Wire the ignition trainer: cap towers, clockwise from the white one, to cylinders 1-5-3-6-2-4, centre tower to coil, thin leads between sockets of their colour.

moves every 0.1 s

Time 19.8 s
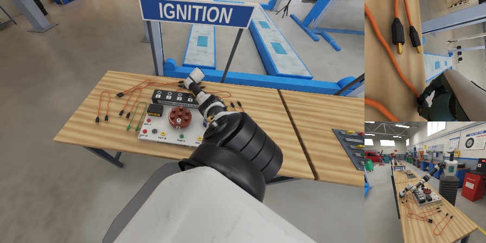C556 R535656446551582527454499589001t514537624i517562626m506543571r490540562l479540556e534601335 E448555

Rt504527488i504471487m500500497r500500497l500500498
R500496497t504528488i504470486m500500497r500500497l500500498
R500489497m500500497l500500498
R501478498500500501500t504527488i505471487m500500497r500501497l500501498
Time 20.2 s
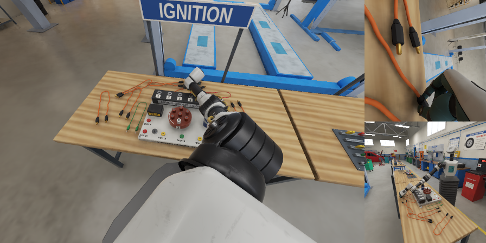C556 R535655446551582526454500589001t514537624i516562626m507543567r490540559l479540553e536601334 E448555

R500471498500501502500t504519493i504479492m500500497l500501498
R495462496501501505500t503513496i502485495m500500497
R487456494501502508500m500501498r500501499l500501499
R475455491501503510500t502514495i501483494
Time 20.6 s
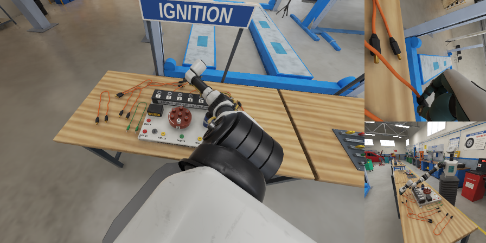C556 R532641445546585526456496590002t515536625i516562626m507544564r490541557l478541551e546598334 E448555

R463460488501503512500t503518493i503481493m500501499r500502499
R454473485501503513500t502516495i503484495m500501499
R449486484501503512500t502515495
R447496484501503512500t502514496i502485495
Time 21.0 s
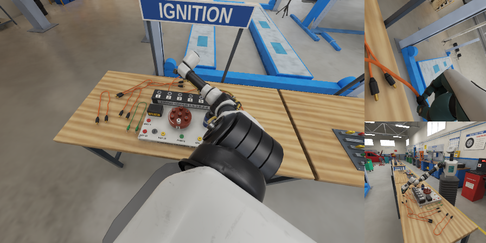C556 R513630439531591526461487591003t515536624i516562626m507545562r490543556l478542551e545598334 E448555

R451502485501503511500
R461506487501503509500
R471508490501502507500
R483505494
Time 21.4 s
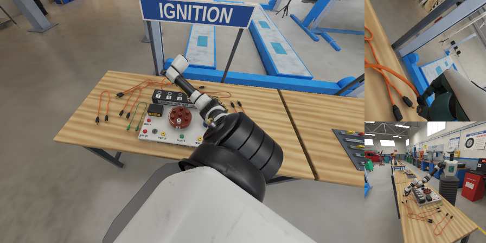C556 R496633434520595526467481593003t516536625i515562626m507545562r490543556l478542551e535605331 E448555

R494501497
hold
hold
hold
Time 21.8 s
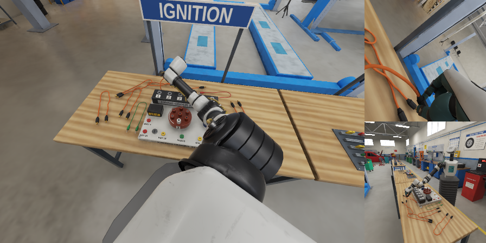C556 R494633434519595526468481593003t516536625i515562626m507545562r490543556l478542551e534606331 E448555

hold
B498500499
B491500495
B478499488
B465499480
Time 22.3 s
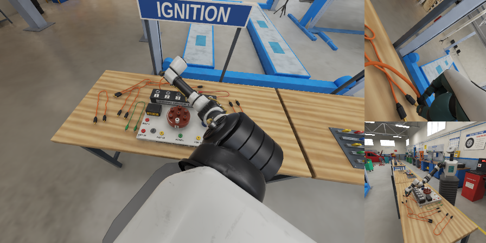C556 R495634433519595526468481593003t516536625i515562626m507545562r490543556l478542551e537605329 E448555

Rt500514495 B454498474
B446498470
B439499466
B436499464
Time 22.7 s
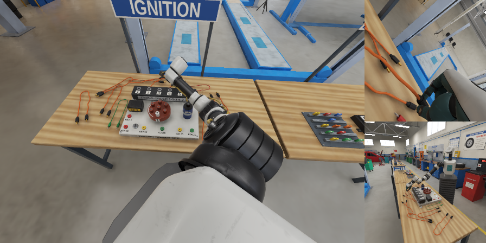C556 R495633433519595526468481593003t515536625i515562626m507545562r490543556l478542551e535605330 E448555

B436499464
B439499466
B444499469
B452499473
